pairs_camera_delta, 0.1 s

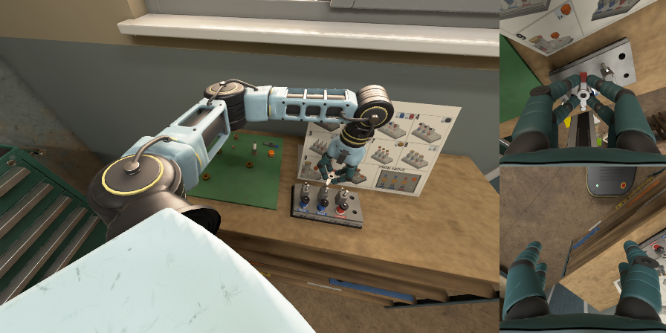R 416 226 150, 0 64 77, -63 -60 50, 112, tips 19 -66 131, 19 66 131, -19 66 131, -19 -66 131. L 244 22 539, -1 64 77, 81 45 -37, 6, tips 19 12 131, 19 -10 131, -19 -11 131, -19 13 131. Base. Head 51 50. Camera 565, 0 -64 -77

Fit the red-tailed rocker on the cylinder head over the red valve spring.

R: position x=+0 y=+1 z=+0 rotation rx=+0.1 ry=-0.1 rz=+0.0 | L: position x=+40 y=+24 z=-22 rotation rx=+0.2 ry=-14.2 rz=-17.7 grip=-6 thumb thumb_x=+0 thumb_y=-4 thumb_z=-1 index index_x=+0 index_y=+7 index_z=-3 middle middle_x=+0 middle_y=+9 middle_z=-3 ring ring_x=+0 ring_y=-9 ring_z=-4 | base forward=+0 left=+0 turn_left=+0.0
